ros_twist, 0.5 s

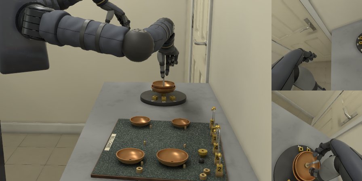R 561 -172 110, 1 0 -100, 65 76 0, 28, tips 15 26 125, 24 70 125, 6 68 125, -10 41 59, -21 40 54. L 484 105 247, 0 0 -100, -100 0 0, 96, tips 15 12 123, 21 -106 124, 4 -106 125, -13 -107 122, -28 -104 102. Base. Camera -248 -1460 491, 45 85 -29, 88 -47 0

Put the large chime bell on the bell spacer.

right_twist: {linear: {x: -0.099, y: -0.089, z: 0.148}, angular: {x: 0.00, y: 0.00, z: 0.00}}
right_gripper: {position: 0.089}
right_thumb: {thumb_x: 0.000, thumb_y: -0.045, thumb_z: 0.001}
right_index: {index_x: 0.000, index_y: 0.042, index_z: 0.001}
right_middle: {middle_x: 0.000, middle_y: 0.048, middle_z: 0.001}
right_ring: {ring_x: 0.000, ring_y: 0.001, ring_z: 0.008}
right_little: {little_x: -0.001, little_y: 0.000, little_z: 0.008}
left_twist: {linear: {x: 0.000, y: 0.000, z: 0.000}, angular: {x: 0.00, y: 0.00, z: 0.00}}
left_gripper: {position: 0.096}
left_thumb: {thumb_x: 0.000, thumb_y: 0.000, thumb_z: 0.000}
left_index: {index_x: 0.000, index_y: 0.000, index_z: 0.000}
left_middle: {middle_x: 0.000, middle_y: 0.000, middle_z: 0.000}
left_ring: {ring_x: 0.000, ring_y: 0.000, ring_z: 0.000}
left_little: {little_x: 0.000, little_y: 0.000, little_z: 0.000}
cmd_vel: {linear: {x: 0.000, y: 0.000}, angular: {z: 0.000}}
